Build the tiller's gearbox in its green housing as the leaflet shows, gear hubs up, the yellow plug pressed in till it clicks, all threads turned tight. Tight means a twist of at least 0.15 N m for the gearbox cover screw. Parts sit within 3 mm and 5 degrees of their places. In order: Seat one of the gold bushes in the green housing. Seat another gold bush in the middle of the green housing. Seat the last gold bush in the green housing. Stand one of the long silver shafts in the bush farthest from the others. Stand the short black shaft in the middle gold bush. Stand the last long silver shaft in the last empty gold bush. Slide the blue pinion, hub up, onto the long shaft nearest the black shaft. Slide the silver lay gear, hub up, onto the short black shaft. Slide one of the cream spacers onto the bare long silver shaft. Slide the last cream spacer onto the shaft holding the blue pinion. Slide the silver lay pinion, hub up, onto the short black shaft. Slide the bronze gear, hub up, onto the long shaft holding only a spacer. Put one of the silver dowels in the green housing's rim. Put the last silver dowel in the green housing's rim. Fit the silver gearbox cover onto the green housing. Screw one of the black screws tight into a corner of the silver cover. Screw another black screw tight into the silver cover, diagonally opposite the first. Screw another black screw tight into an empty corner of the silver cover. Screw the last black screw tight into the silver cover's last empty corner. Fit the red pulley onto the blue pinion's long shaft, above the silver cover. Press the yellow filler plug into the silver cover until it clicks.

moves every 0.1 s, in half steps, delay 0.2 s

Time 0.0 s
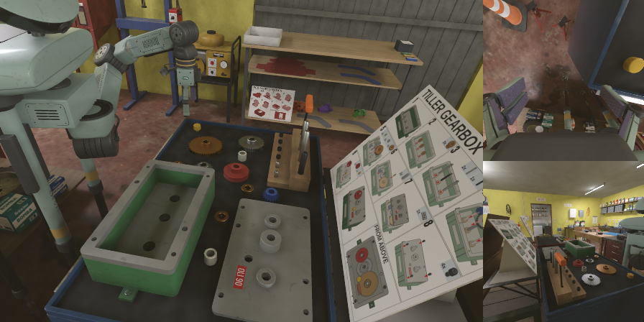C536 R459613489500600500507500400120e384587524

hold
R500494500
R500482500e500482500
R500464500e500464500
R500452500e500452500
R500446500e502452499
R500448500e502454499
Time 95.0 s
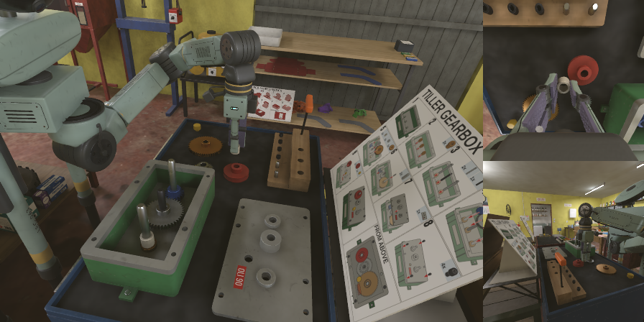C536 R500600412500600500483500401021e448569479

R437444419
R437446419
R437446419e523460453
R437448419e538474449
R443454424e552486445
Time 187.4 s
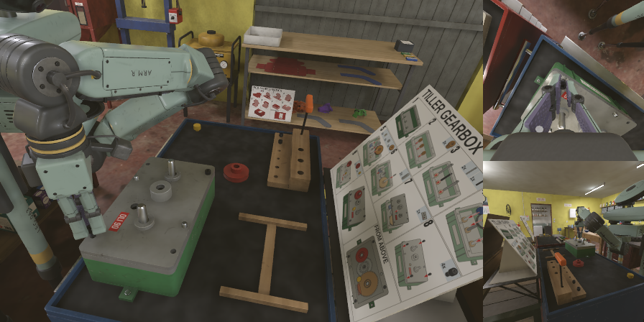C536 R445591332499600501458499591009e482556409

hold
hold
R500504500
R500508500
R500510500
R500510500500508500500
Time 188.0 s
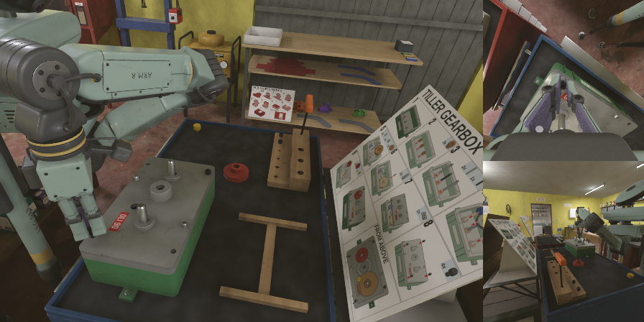C536 R445592332499600501458499591009e482557409

R500506500500550500500
R500504500500596500500e534560462
R502504499500620500500
R502504499501626502500e522548467
R502506499501624502500e508518490
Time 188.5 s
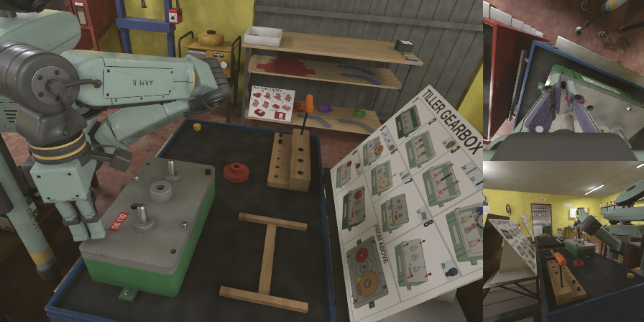C536 R445593332500600501489499599009e486563406

R502506499500628500500e502504499
R500506500500624500500e500500500
R499506498500626500500e500500500
R499506498500624500500e502502499
R499504498500626500500e503506497
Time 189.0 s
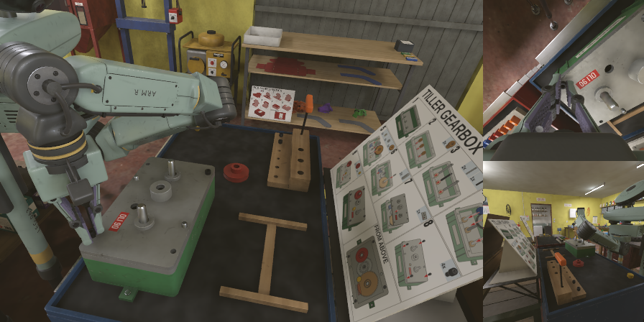C536 R445593332500600501585499553009e488568402

R499504498500624500500e503508497
R499504498500626500500e501506498
R499504498500628500500e500502500
R499504498500624500500e501500502
R499504498500626500500e501500502
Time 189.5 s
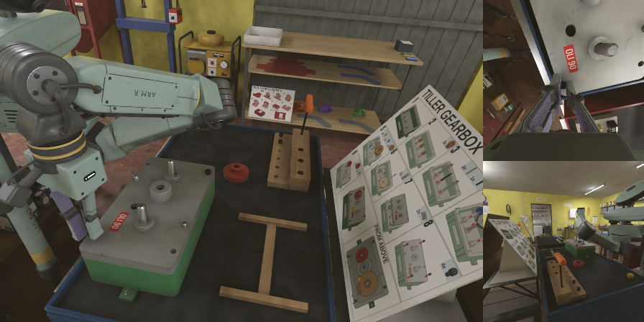C536 R445593331501600500579499438009e489569401

R500504500500624500500e501502502
R500504500500624500500e500498506
R500504500500624500500e500496506
R500504500500628500500e501500504
R500504500500626500500e502504499
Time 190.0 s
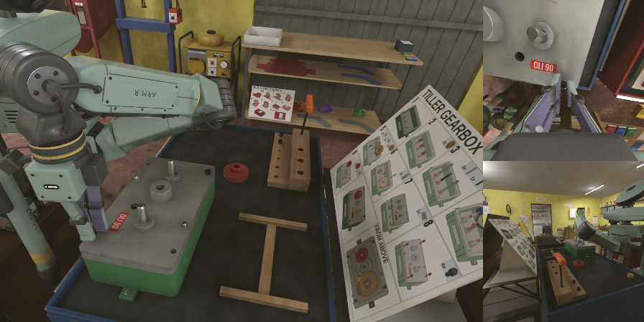C536 R444593331500600499480499402009e489568402

R500504500500624500500e502506499
R500504500500626500500e503508497
R500504500500624500500e503508497
R500504500500618500510e507518488
R500504500500576500500
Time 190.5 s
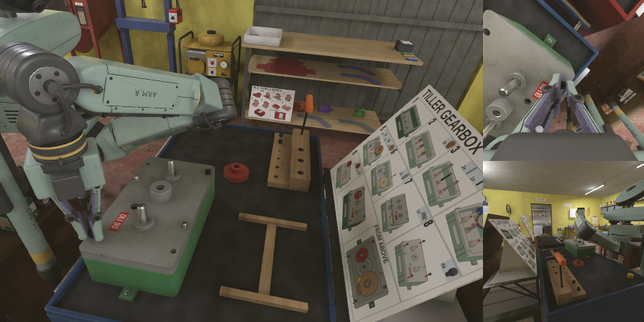C536 R444593331499600500406499465009e489569401

hold
hold
hold
hold
hold
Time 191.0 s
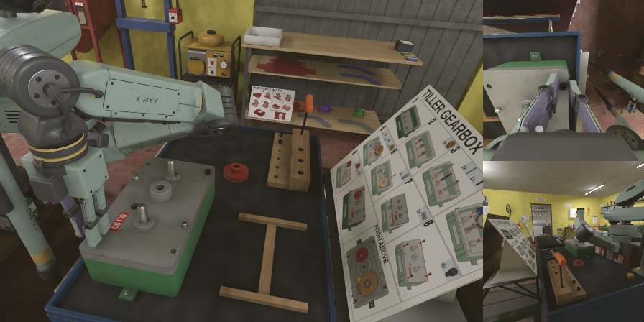C536 R444594331499600500402499520019e490572399

R500500500500452500500
R500500500500402500500
R500498500500378500500e467428554
R502500499498378501500e472444543
R502500499498374501500e483470523
R500500500500378500500e499498502
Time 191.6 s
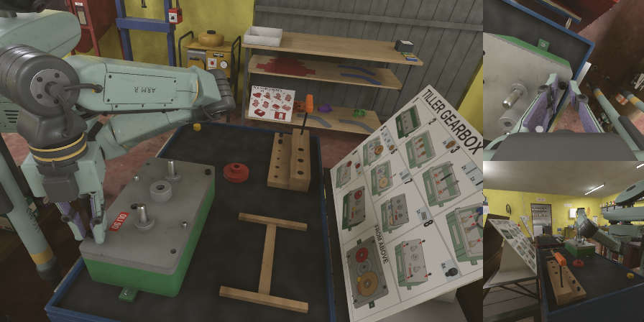C536 R444594331500600500406500466019e486563406

R502500499500374500500e501504498
R501500498500376500500e500500500
R500500500500376500500e497494503
R500500500500378500500e497494503
R500500500500374500500e500500500
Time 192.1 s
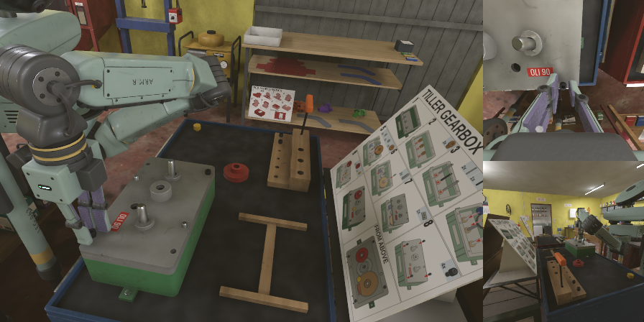C536 R445594331500600500490500400019e484560408

R500500500500374500500e503504497
R500500500500374500500e501502498
R501500502500376500500e500500500
R501500502500376500500e500500500
R501500502500374500500e503504497
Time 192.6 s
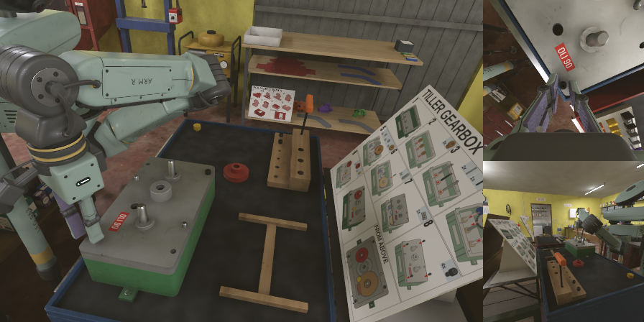C536 R445594331501600500585500447019e484559408

R500500500500378500500e503504495
R500500500500376500500e501502498
R500500500500374500500e498498501
R500500500500374500500e495494503
R500500500500374500500e495492505
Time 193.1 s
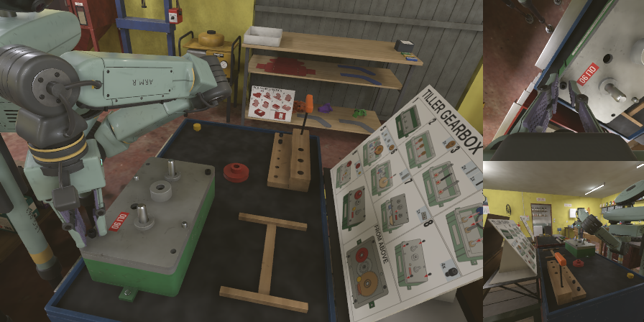C536 R445594331500600501585500552019e484559408

R500500500500374500500e500502500
R498500501500378500500e500500500
R498500501500384500481e500502500
R500500500500424500500e502500499
hold
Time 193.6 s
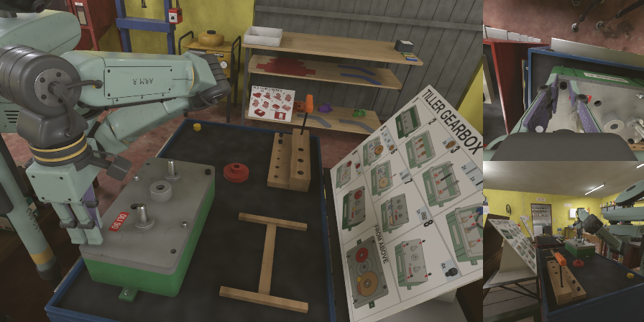C536 R445594331500600500490500599019e484559409

R500500500
R500500500500500500500
hold
R500500500500508500500
R500500500500550500500
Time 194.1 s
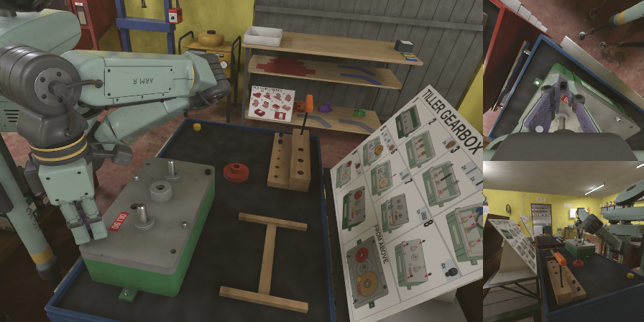C536 R444594332499600500457499591010e484559409

R500500500500596500500e529556459
R500500500500620500500e528560457
R502500499501624502500e516536473
R502500499500626500500e506514490
R502500499500626500500e501504496
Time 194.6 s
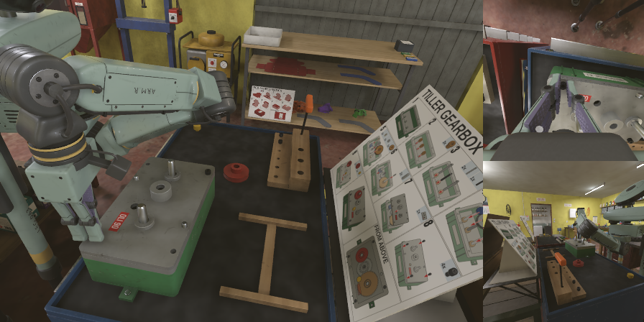C536 R445594332500600501512499599010e488567403

R502500499500622500500e499500498
R500500500500622500500e500498500
R500500500500624500500e499496502
R500500500500624500500e499498502
R501500498500626500500e500500500
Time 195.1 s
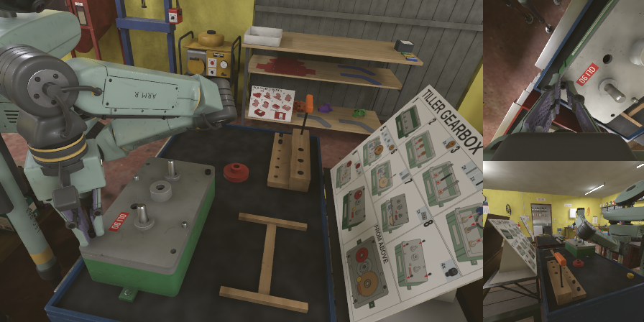C536 R445594332500600501595499532009e489569401

R499500498500622500500e501504498
R499500498500626500500e499496504
R499500498500624500500e498494507
R499500498500624500500e501498504
R499500498500622500500e502504499
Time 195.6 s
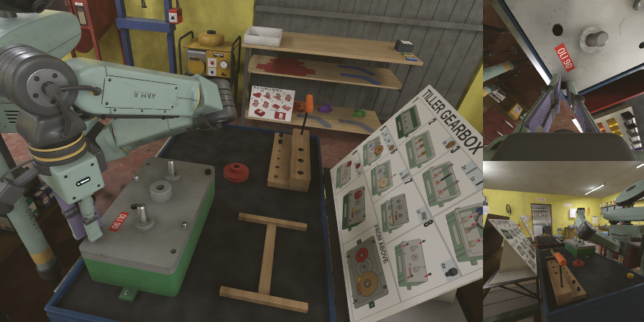C536 R445594331501600500571500429009e489569401

R499500498500622500500e502504499
R499500498500626500500e501502502
R500500500498624501500e501500504
R500500500498622501500e501500504
R500500500500622500500e500500500
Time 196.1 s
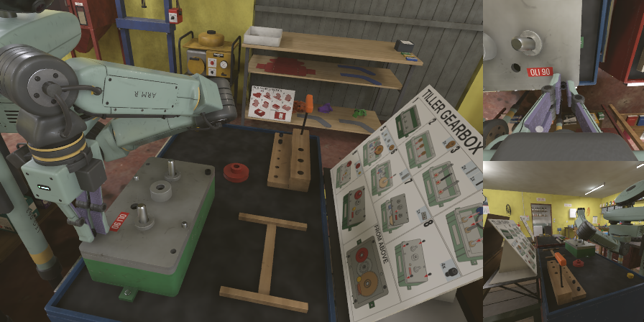C536 R444594331500600500457500410009e489569402

R500500500500626500500e501504496
R500500500500624500500e504510491
R500500500500614500500
R500500500500574500500e508528477
R500500500500528500500
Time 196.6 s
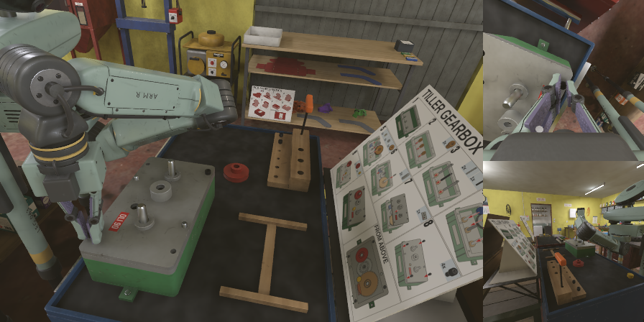C536 R444594331499600500401499488009e489570401

hold
hold
R500500500500500500510
hold
hold
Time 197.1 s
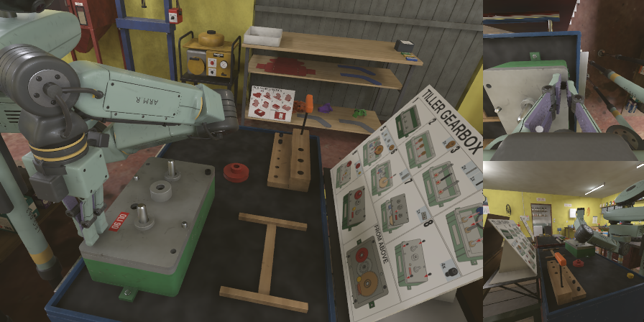C536 R444594332499600500402499521009e490574398

hold
R500500500500492500500
R500500500500450500500
R502500499500404500500
R500498500500382500500e471430553
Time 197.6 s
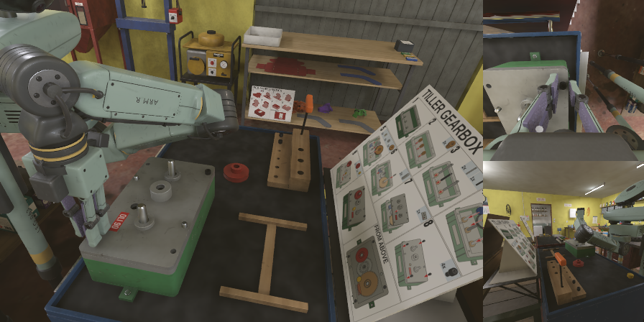C536 R444594331499600500401499515019e490571400

R499498498498376501500e467434548
R499498498498378501500e478462528
R502500499500378500500e492486510
R502500499500376500500e500500500
R500500500500378500500e503504497
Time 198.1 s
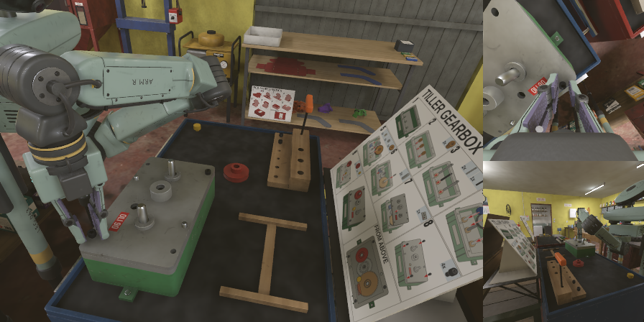C536 R444594331500600499439499421019e484559409

R500500500500378500500e502502499
R502500499500378500500e500500500
R500500500500376500500e500500500
R500500500500378500500e498498501
R501500502500378500500e501502498
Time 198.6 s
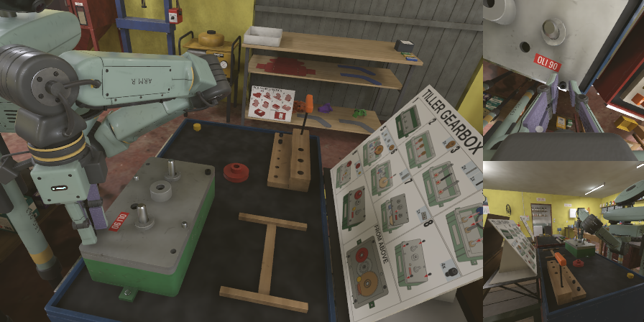C536 R445594331501600500545500411019e484559408

R501500502500376500500e503504497
R500500500500376500500e502500499
R500500500500374500500e497496503
R500500500500374500500e495494505
R501500502500376500500e500502500
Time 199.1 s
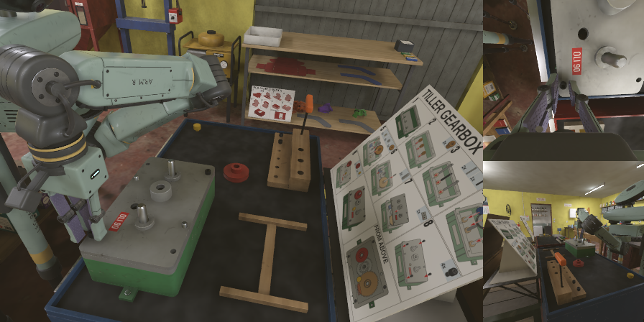C536 R445594331500600501600500500019e484559408

R500500500500376500500e503504497
R500500500500376500500e502502499
R500500500500374500500e498498501
R498500501500376500500e500500500
R498500501500374500500e501504498
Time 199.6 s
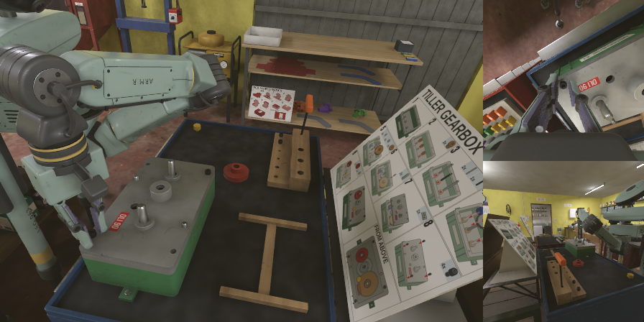C536 R445594331500600501554500584019e484559408

R500500500500382500481e490486511
R500500500500424500500
R500500500500472500500
hold
hold
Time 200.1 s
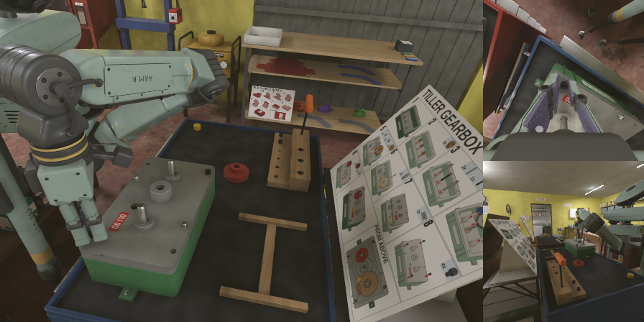C536 R445594332500600500459500591013e482557410

hold
R500502500500510500500
R500502500500550500500
R500502500500596500500e535558462
R502502499500620500500
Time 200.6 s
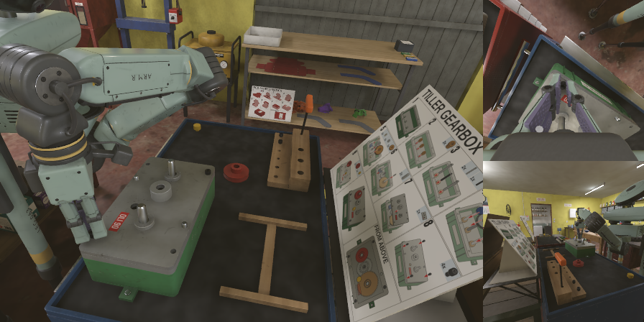C536 R444594332500600500462499593009e483558409

R502502499501626502500e528558457
R502502499500628500500e512530476
R502502499500626500500e503512489
R499502498500624500500e498496501
R499502498500624500500e499494502
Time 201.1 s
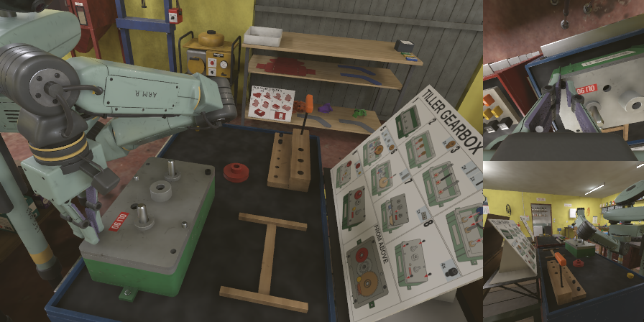C536 R445594332500600501563499578009e489569401

R499502498500626500500e501498502
R499502498500626500500e501504498
R499502498500624500500e500502500
R499502498500626500500e501500502
R499502498500626500500e501500502
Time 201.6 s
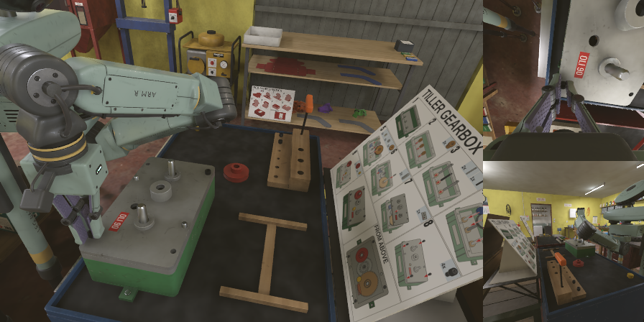C536 R445594331501600500599499489009e489568401

R499502498500624500500e501502502
R499502498500624500500e501502502
R500502500500626500500e502504499
R500502500500624500500e504506499
R500502500500624500500e502504499
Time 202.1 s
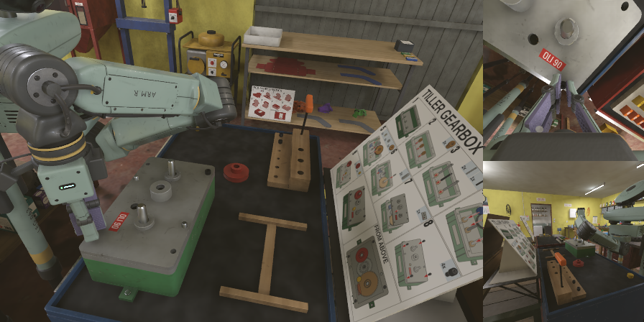C536 R445594331501600500533499406009e488569402

R500502500500624500500e500502500
R500502500500622500500e501502502
R500502500500624500500e501500502
R500502500500626500500e501500502
R500502500500626500500e506516490
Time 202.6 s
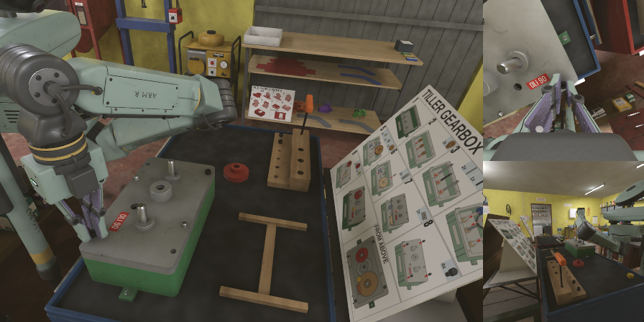C536 R444594331500600499430499428009e489569401

R500502500500616500500e506516490
R500502500500576500500e503506497
hold
hold
hold
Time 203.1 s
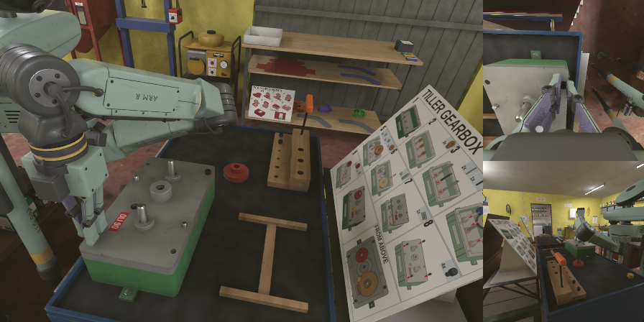C536 R444594332499600500402500520009e489571400

R500502500500500500510
hold
hold
hold
R500500500500472500500
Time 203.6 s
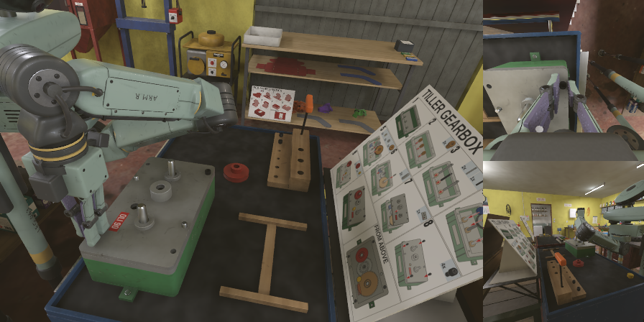C536 R444594332500600500402500521019e490571400

R500500500500426500500
R502498499500390500500e470434549
R502498499498378501500e467438546
R499500498498376501500e485472521
R500500500498376501500e497496505
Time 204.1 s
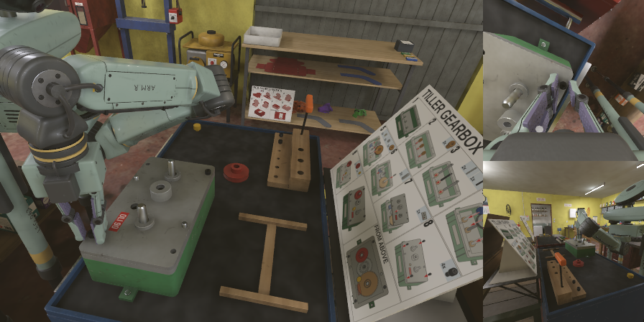C536 R445594331500600500406500465019e486564406

R502500499500378500500e498498501
R502500499500378500500e501502498
R500500500500378500500e503502497
R500500500500376500500e500500500
R500500500500374500500e496496501
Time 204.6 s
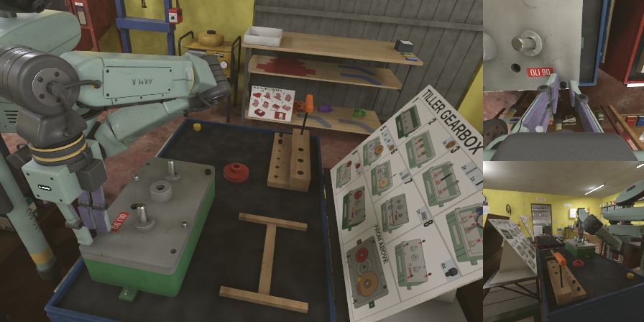C536 R445594331501600499490499401019e484559408

R500500500500378500500e498498501
R500500500500378500500e502500499
R500500500500376500500e503504497
R500500500500376500500e503504497
R501500502500376500500e502502499
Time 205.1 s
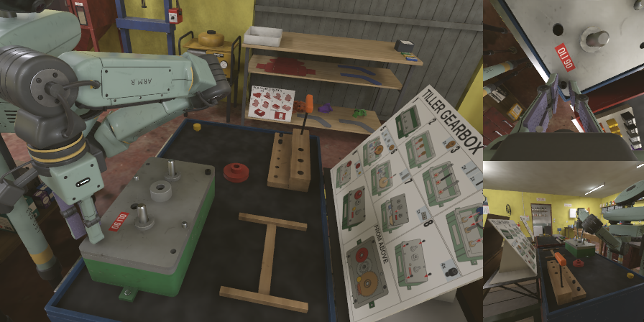C536 R445594331501600500585499447019e484559408

R501500502500376500500e499498502
R501500502500374500500e497496505
R500500500500376500500e501504498
R500500500500378500500e503504497
R500502500500376500500e500500500
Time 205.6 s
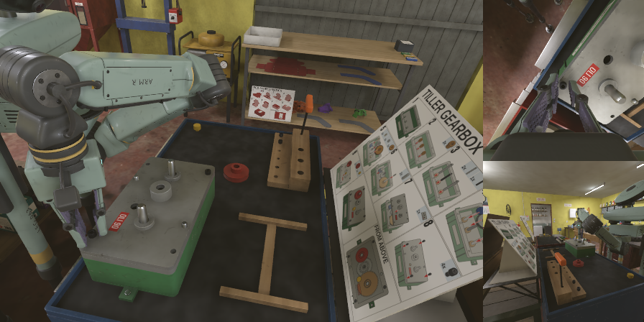C536 R445594332500600501585499553019e484559408

R500500500500374500500e497494505
R498500501500376500500e497496503
R500500500500374500500e499498502
R500500500500402500481e495492505
R500500500500450500500
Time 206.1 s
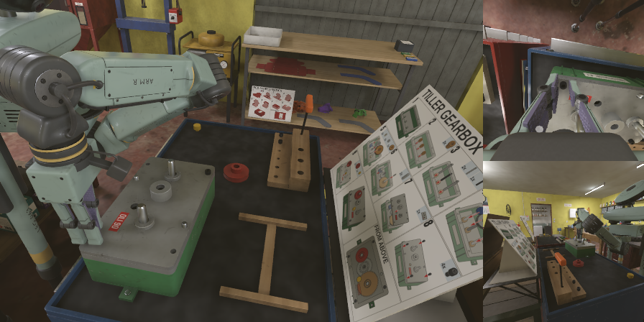C536 R445594332499600500479499598019e484559409

R498500501500486500500
hold
hold
hold
R500500500500526500500
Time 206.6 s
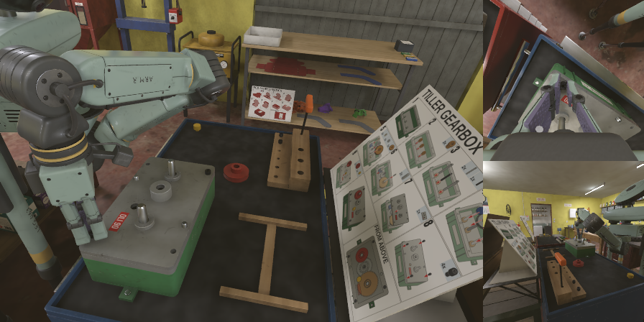C536 R444594332499600500458499591010e483557410

R500500500500574500500e525546469
R502502499500612500500
R502502499501622502500
R502502499500624500500e513528478
R502502499500622500500e501502498
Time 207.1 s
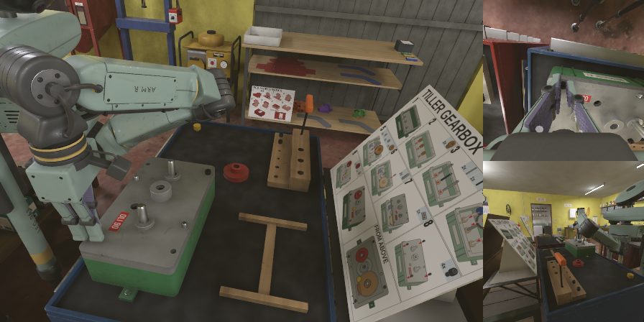C536 R445594332500600501524499597009e488568402

R500502500500622500500e499496502
R501502498500624500500e499500498
R499502498500626500500e499500498
R499502498500624500500e500500500
R499502498500626500500e500500500
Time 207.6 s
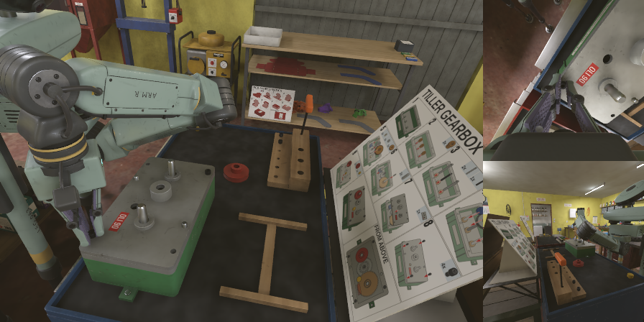C536 R445594332500600501594499533009e489569402

R499502498500626500500e501500502
R499502498500622500500e501500502
R499502498500626500500e502504499
R499502498500624500500e502504499
R500502500500626500500e502504499
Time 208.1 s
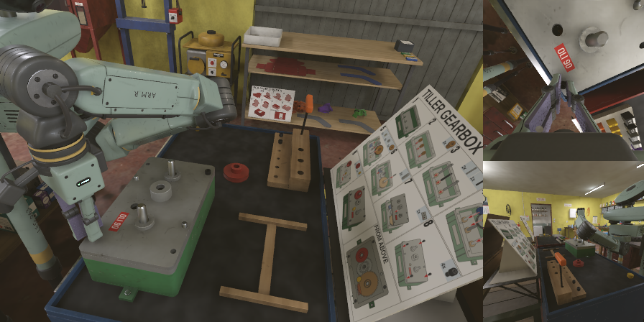C536 R445594331501600500563500422009e489569401

R500502500500624500500e502504501
R500502500500626500500e501502502
R500502500500624500500e501500504
R500502500500622500500e501500504
R500502500500624500500e501502502
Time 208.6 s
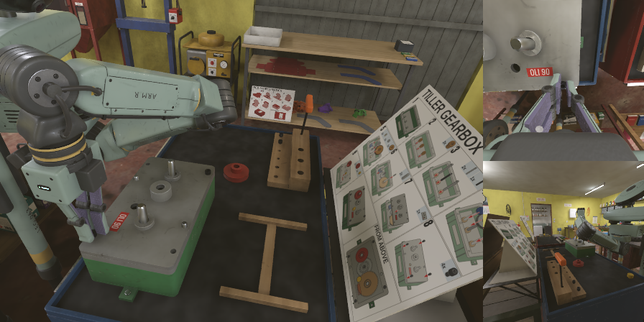C536 R444594331500600500467500406009e489569401

R500502500500626500500e500502500
R500502500500624500500e502504499
R500502500500626500500e503506497
R500502500500598500500
R500502500500550500500
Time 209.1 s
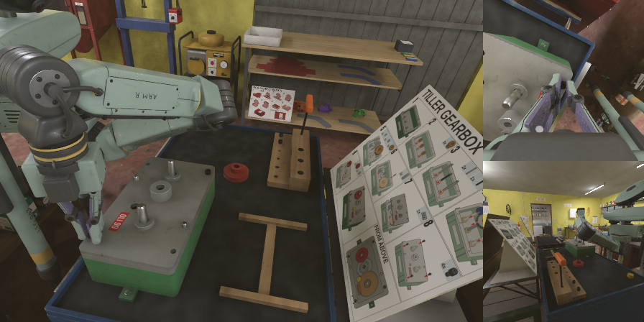C536 R444594331500600500401500487009e489570401

R500502500500514500500
hold
hold
R500502500501498502510
hold
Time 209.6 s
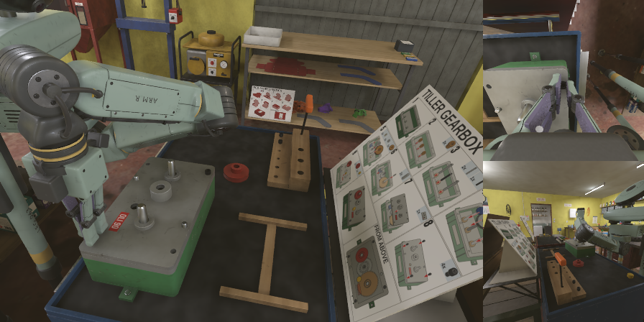C536 R444594332500600500402500521009e490572399

hold
hold
R500500500500474500500
R500500500499426498500e482454536
R500498500499390498500
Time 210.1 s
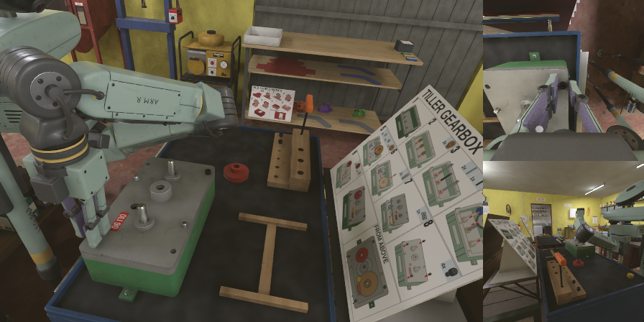C536 R444594332499600500402499519019e490573399

R502498499498376501500
R501500498498376501500e478460528
R502500499500378500500e494488508
R499500498500374500500e500498500
R500500500498378501500e500500500
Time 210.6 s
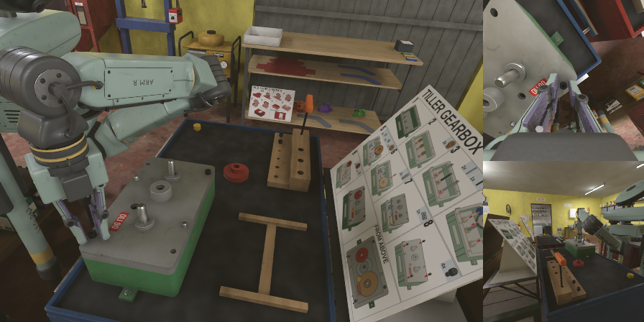C536 R445594331500600499439500421019e484559408

R500500500500376500500e500500500
R502500499500376500500e501504498
R502500499500376500500e501504496
R500500500500376500500e502502499
R501500502500374500500e500498500
